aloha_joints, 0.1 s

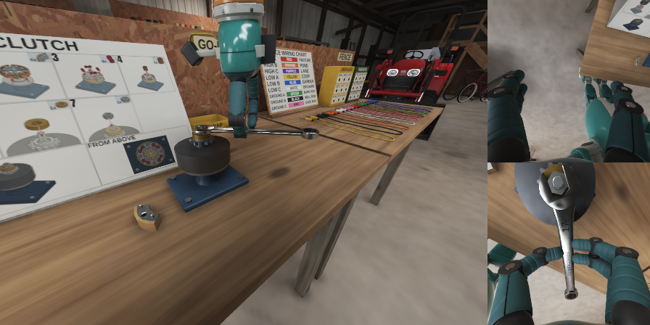R joints 84 80 -71 130 89 -88 124, 363 -264 118, 5 -12 -99, 57 -81 12, 11, tips 0 -16 130, 12 12 131, -12 12 131. L joints 131 80 -88 77 -64 115 -62, 445 356 426, 0 0 -100, 0 -100 0, 126, tips 0 75 145, 12 -74 147, -12 -74 147. Torso joints 474. Base. Head -46 30. Camera 171 -65 212, 60 -62 -50, -72 -70 0
[2.284, 1.388, -1.532, 1.336, -1.122, 2.002, -1.075, 1.00, 0.000, 0.075, 0.145, 0.012, -0.074, 0.147, -0.012, -0.074, 0.147, 1.470, 1.398, -1.231, 2.273, 1.556, -1.540, 2.168, 0.09, 0.000, -0.016, 0.130, 0.012, 0.012, 0.131, -0.012, 0.012, 0.131, 0.474, 0.000, 0.000, 0.000, -0.801, 0.519]

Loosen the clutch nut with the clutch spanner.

[2.283, 1.388, -1.532, 1.336, -1.122, 2.002, -1.076, 1.00, 0.000, 0.075, 0.145, 0.012, -0.074, 0.147, -0.012, -0.074, 0.147, 1.467, 1.403, -1.230, 2.269, 1.553, -1.535, 2.124, 0.00, 0.000, -0.004, 0.122, 0.012, 0.002, 0.125, -0.012, 0.002, 0.125, 0.474, 0.000, 0.000, 0.000, -0.800, 0.518]
